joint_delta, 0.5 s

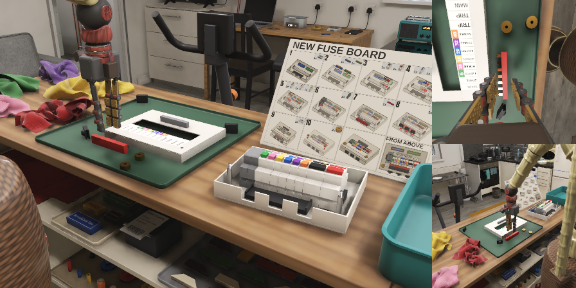R joints -21 2 35 108 0 35 94, 449 159 78, -1 -1 -100, -96 -29 1, 31. Torso joints 248. Base. Camera 24 -811 480, 58 70 -42, 77 -63 0

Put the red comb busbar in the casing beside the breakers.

R503530525493506452495476 B500500500
